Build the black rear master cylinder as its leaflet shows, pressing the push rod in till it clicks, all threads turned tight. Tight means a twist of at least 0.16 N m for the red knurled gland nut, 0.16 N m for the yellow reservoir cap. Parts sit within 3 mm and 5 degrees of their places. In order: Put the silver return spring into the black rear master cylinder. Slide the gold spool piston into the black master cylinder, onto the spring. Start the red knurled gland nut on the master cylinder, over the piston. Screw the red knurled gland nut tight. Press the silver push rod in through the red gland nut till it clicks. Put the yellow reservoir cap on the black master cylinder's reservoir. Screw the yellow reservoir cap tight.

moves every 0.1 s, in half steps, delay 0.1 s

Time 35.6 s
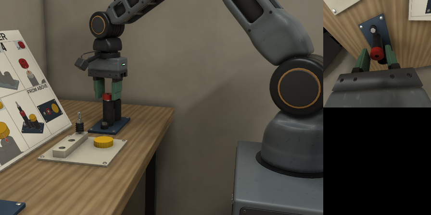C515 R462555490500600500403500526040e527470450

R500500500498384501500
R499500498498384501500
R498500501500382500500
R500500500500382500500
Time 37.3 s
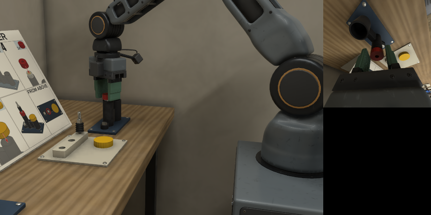C515 R462555490501600500577499436040e527470450

hold
hold
hold
R500500500500526500500
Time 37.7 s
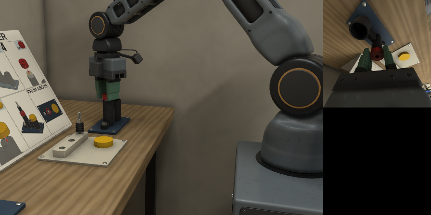C515 R462555490501600500577499436031e527470450

R500500500500572500500
R500500500502606499500
R501500502502616499500
R501500502500616500500
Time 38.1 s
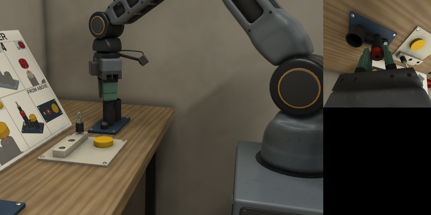C515 R462555490501600500530500405031e527470450

R501500502500616500500
R501500502502618499500
R500500500502618499500
R500500500502618499500
